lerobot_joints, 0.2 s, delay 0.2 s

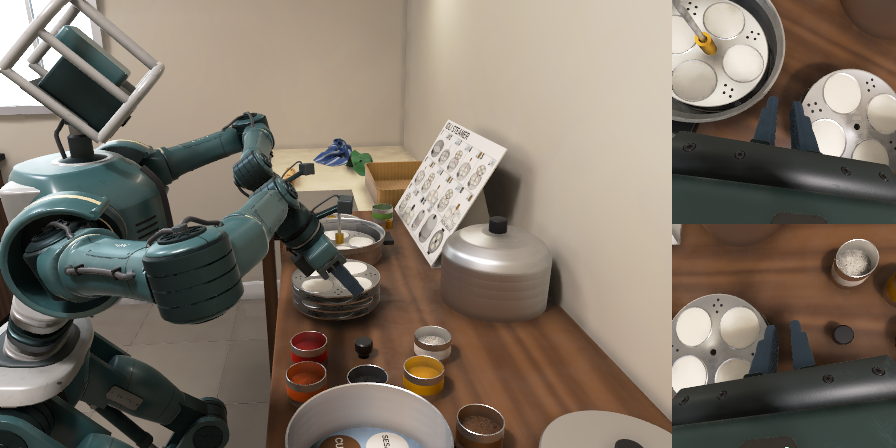R joints 110 53 -102 128 -114 74 75, 471 -171 910, 61 6 -79, 10 -100 0, 16. L joints 104 23 -94 121 -115 93 102, 448 44 909, 62 5 -79, 9 -100 0, 16. Torso joints 248. Base. Camera 293 -973 1315, 17 93 -34, 98 -19 -2
{"right_j1.pos": 110.3, "right_j2.pos": 53.0, "right_j3.pos": -101.8, "right_j4.pos": 128.4, "right_j5.pos": -114.2, "right_j6.pos": 73.8, "right_j7.pos": 74.8, "right_grip.pos": 15, "left_j1.pos": 104.3, "left_j2.pos": 23.2, "left_j3.pos": -93.6, "left_j4.pos": 120.5, "left_j5.pos": -115.0, "left_j6.pos": 93.0, "left_j7.pos": 102.1, "left_grip.pos": 15, "t1.pos": 247.9, "forward.pos": 0.0, "left.pos": 0.0, "turn_left.pos": 0.0}

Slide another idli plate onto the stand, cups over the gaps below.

{"right_j1.pos": 110.3, "right_j2.pos": 53.4, "right_j3.pos": -101.8, "right_j4.pos": 128.5, "right_j5.pos": -114.1, "right_j6.pos": 73.9, "right_j7.pos": 74.6, "right_grip.pos": 15, "left_j1.pos": 104.2, "left_j2.pos": 23.4, "left_j3.pos": -93.6, "left_j4.pos": 120.6, "left_j5.pos": -115.0, "left_j6.pos": 92.9, "left_j7.pos": 101.9, "left_grip.pos": 15, "t1.pos": 247.9, "forward.pos": 0.0, "left.pos": 0.0, "turn_left.pos": 0.0}
